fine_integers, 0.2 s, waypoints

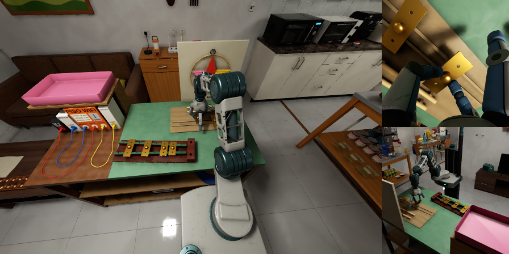R 643 54 85, 5 0 -100, -2 100 0, 22, tips 0 -19 157, 103 0 153, 0 21 158, -106 0 152. Base. Camera 17 157 726, 64 -5 -77, -8 -100 0
64261,5389,8452,-251,30901,37,2182,0,-1933,15730,10325,0,15342,0,2149,15812,-10576,0,15219,0,0,0

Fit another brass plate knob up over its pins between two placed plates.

61537,9089,9366,-28,30918,27,685,0,-669,15081,10037,0,15437,0,176,14793,-10487,0,15213,2,0,0
